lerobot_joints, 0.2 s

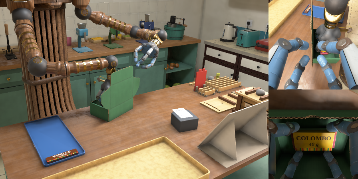R joints 25 62 -90 94 62 -91 18, 647 0 49, 0 0 -100, 65 76 0, 94, tips 0 -57 179, 56 0 178, -1 56 178, -56 1 179. L joints 62 67 -81 94 119 -68 71, 714 185 298, 7 -86 -50, -68 -41 61, 37, tips 0 28 179, 28 0 179, 0 -28 179, -27 0 179. Torso joints 369. Base. Camera 1764 -1063 807, -61 69 -39, 75 67 2
{"right_j1.pos": 25.4, "right_j2.pos": 61.5, "right_j3.pos": -90.3, "right_j4.pos": 93.6, "right_j5.pos": 61.5, "right_j6.pos": -91.2, "right_j7.pos": 18.4, "right_grip.pos": 48, "right_thumb_x.pos": 0.0, "right_thumb_y.pos": -57.5, "right_thumb_z.pos": 178.6, "right_index_x.pos": 56.1, "right_index_y.pos": -0.3, "right_index_z.pos": 178.4, "right_middle_x.pos": -1.1, "right_middle_y.pos": 56.0, "right_middle_z.pos": 178.3, "right_ring_x.pos": -56.4, "right_ring_y.pos": 0.6, "right_ring_z.pos": 178.7, "left_j1.pos": 62.1, "left_j2.pos": 67.2, "left_j3.pos": -81.2, "left_j4.pos": 94.3, "left_j5.pos": 119.1, "left_j6.pos": -67.5, "left_j7.pos": 71.1, "left_grip.pos": 19, "left_thumb_x.pos": 0.0, "left_thumb_y.pos": 28.1, "left_thumb_z.pos": 179.0, "left_index_x.pos": 27.7, "left_index_y.pos": -0.1, "left_index_z.pos": 178.5, "left_middle_x.pos": -0.3, "left_middle_y.pos": -28.1, "left_middle_z.pos": 179.0, "left_ring_x.pos": -27.4, "left_ring_y.pos": 0.4, "left_ring_z.pos": 179.0, "t1.pos": 369.0, "forward.pos": 0.0, "left.pos": 0.0, "turn_left.pos": 0.0}

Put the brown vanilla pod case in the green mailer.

{"right_j1.pos": 25.4, "right_j2.pos": 61.5, "right_j3.pos": -90.3, "right_j4.pos": 93.6, "right_j5.pos": 61.5, "right_j6.pos": -91.2, "right_j7.pos": 18.4, "right_grip.pos": 49, "right_thumb_x.pos": 0.0, "right_thumb_y.pos": -58.5, "right_thumb_z.pos": 178.6, "right_index_x.pos": 58.2, "right_index_y.pos": 0.2, "right_index_z.pos": 178.4, "right_middle_x.pos": -0.9, "right_middle_y.pos": 57.4, "right_middle_z.pos": 178.3, "right_ring_x.pos": -58.2, "right_ring_y.pos": 0.4, "right_ring_z.pos": 178.6, "left_j1.pos": 62.1, "left_j2.pos": 67.2, "left_j3.pos": -81.2, "left_j4.pos": 94.3, "left_j5.pos": 119.1, "left_j6.pos": -67.5, "left_j7.pos": 71.2, "left_grip.pos": 19, "left_thumb_x.pos": 0.0, "left_thumb_y.pos": 28.1, "left_thumb_z.pos": 178.9, "left_index_x.pos": 27.8, "left_index_y.pos": -0.2, "left_index_z.pos": 178.5, "left_middle_x.pos": -0.1, "left_middle_y.pos": -28.1, "left_middle_z.pos": 178.9, "left_ring_x.pos": -27.3, "left_ring_y.pos": 0.4, "left_ring_z.pos": 179.0, "t1.pos": 369.0, "forward.pos": 0.0, "left.pos": 0.0, "turn_left.pos": 0.0}
